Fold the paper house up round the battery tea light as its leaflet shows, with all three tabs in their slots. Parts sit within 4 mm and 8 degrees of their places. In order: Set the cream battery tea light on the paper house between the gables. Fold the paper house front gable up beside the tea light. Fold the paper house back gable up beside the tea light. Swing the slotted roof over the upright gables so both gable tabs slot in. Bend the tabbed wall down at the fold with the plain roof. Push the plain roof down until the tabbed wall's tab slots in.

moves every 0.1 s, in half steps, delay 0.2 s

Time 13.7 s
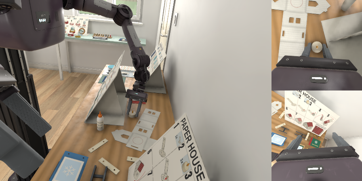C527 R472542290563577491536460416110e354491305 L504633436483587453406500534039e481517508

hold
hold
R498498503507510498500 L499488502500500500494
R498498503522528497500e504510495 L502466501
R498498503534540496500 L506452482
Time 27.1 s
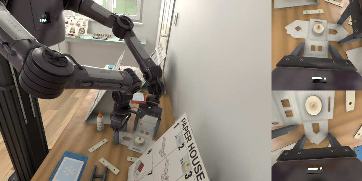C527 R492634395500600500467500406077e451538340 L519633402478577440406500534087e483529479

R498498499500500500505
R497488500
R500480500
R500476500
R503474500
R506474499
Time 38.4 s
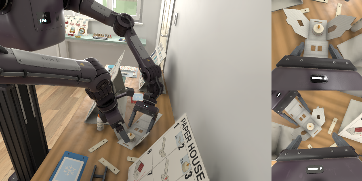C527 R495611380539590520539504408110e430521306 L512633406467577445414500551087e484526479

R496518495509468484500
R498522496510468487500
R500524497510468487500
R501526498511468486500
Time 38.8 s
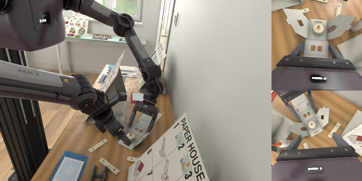C527 R494615379542583535560503420110e422521302 L512633406467577445414500551087e484526479

R501526498513468487500
R503530502511470489500
R507534508509474489500
R508536516506482492500
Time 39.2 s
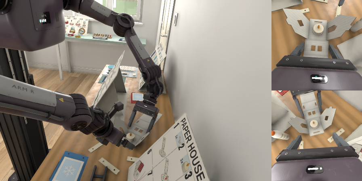C527 R494621378539576552578502438110e420523302 L512633406467577445414500551087e484526479

R510534523e532524527
R512524527
R512512524500500500500
R509506517
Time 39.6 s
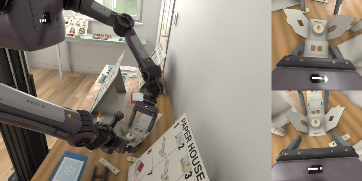C527 R496629381536571561586500449110e425528306 L512633406467577445414500551087e484526479

R504500508
hold
hold
R499498502
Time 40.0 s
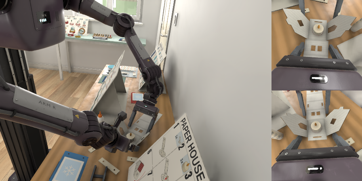C527 R498631384536571561586500449110e428530309 L512633406467577445414500551087e484526479

hold
hold
hold
R499498502500500500471
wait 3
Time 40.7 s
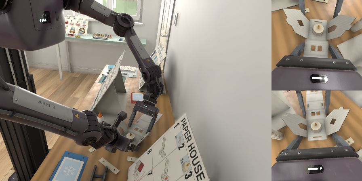C527 R498631384536571561586500449110e428530309 L512633406467577445414500551087e484526479

R499500502
hold
hold
R502502507
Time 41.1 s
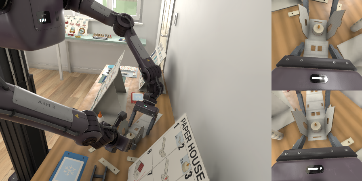C527 R498631384536571561586500449082e428530309 L512633406467577445414500551087e484526479

R506506512
R511506516
R509506517
hold
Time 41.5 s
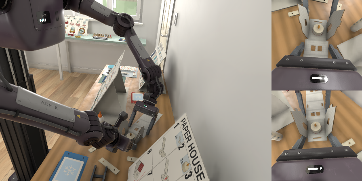C527 R499632385536571561586501449082e429530310 L512633406467577445414500551087e484526479

hold
hold
R499498502498500499497 L497500500500500500515
R499498502498500499496
R499498502500500500508
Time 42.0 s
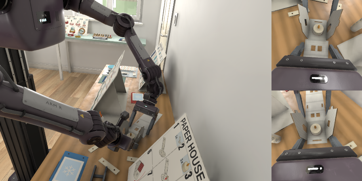C527 R500632387536571561586500449082e430532311 L512633406467577445414500551087e484526479

hold
R500500500500500500497
R500500500
hold
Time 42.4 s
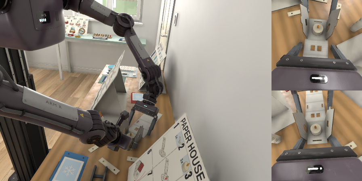C527 R500632387536571561586500449078e430531311 L512633406468577445414500551102e484526479

hold
R497498500500500500497
hold
hold
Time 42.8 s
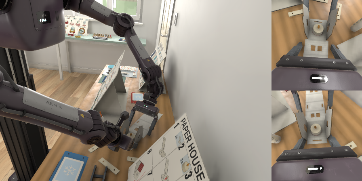C527 R501632387536571561586500449074e430532311 L512633406467577445414500551102e484526479

hold
L500492507503500500500
L505478516505500496500
L519470535512500491500
L531474559523500487500
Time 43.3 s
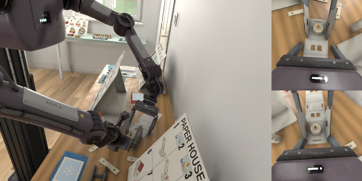C527 R500632387536571561586500449074e430531311 L512632407468578446414500551102e484526479

L540478573528500483500
L543480578531500483500
L543486578531500483500
L543492578531500483500
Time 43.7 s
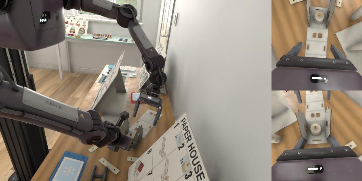C527 R500632387536571561586500449074e430531311 L520627420477589460414500551102e487515484

L542498580531500483500e503490492
L542504577532500481500e501500488
L540510573531500483500e498508483
L538514569528500483500e500516480
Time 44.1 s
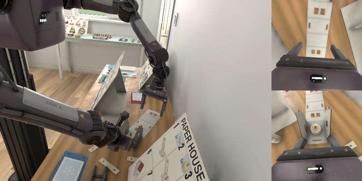C527 R500632387536571561586500449074e430532311 L530626437489598481414500551102e488509484

L526522552521500489500
L512532527512500494500
L503532510
L496526502
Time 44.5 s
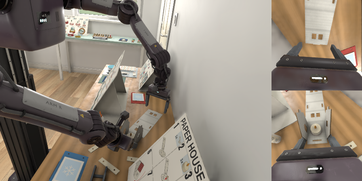C527 R500632387536571561586500449074e430532311 L537630449499600499414499551102e488511482

L497514500
L497506500
hold
hold
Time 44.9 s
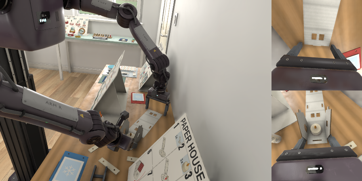C527 R500632387536571561586500449074e430531311 L538634450500600500414500551102e487515479

hold
hold
L496504502500502500497
hold
L495504504500500500500
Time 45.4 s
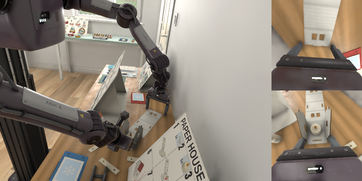C527 R500632387536571561586500449074e430532311 L538634450500600500414500551102e487515479

hold
hold
L494504501500500500497
hold
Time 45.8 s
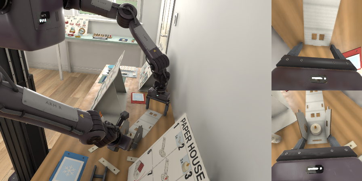C527 R500632387536571561586500449074e430532311 L538634450500600500414500551098e487515479

L496504502500500500497
hold
L496504502500500500497
hold
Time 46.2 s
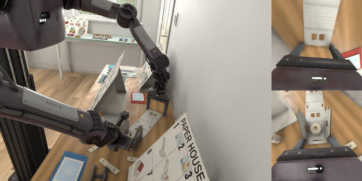C527 R500632387536571561586500449074e430532311 L538634450500600500414500551092e487515479

L496504502500500500497
hold
L496504502500500500497
hold
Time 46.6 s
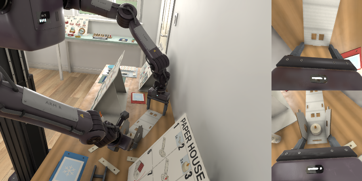C527 R500632387536571561586500449074e430532311 L538634450500600500414500551088e487515479

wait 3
L494482501500500500496
L493458500500500500509
L492428491
L487410485
L483404477
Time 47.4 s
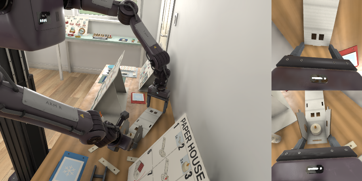C527 R500632387536571561586500449074e430531311 L537629449500600500414500551087e488511481

L480408470
L476412462
L471416455499500502500
L466422449496500502500
